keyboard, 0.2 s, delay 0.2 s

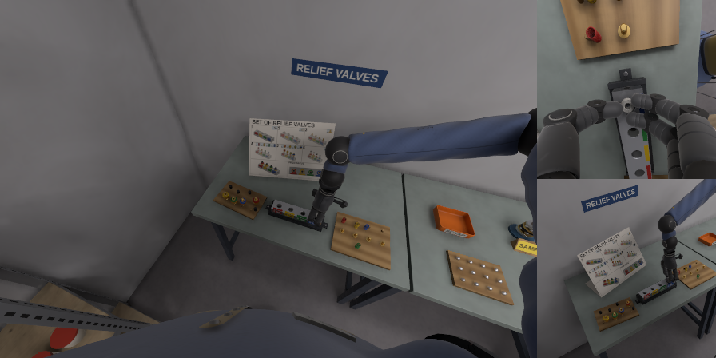R 214 768 433, 1 100 0, -54 1 -84, 7, tips 0 -17 159, 15 16 161, -15 10 160. Base. Camera 830, 0 77 64, 100 0 0

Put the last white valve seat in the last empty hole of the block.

> a1 x3
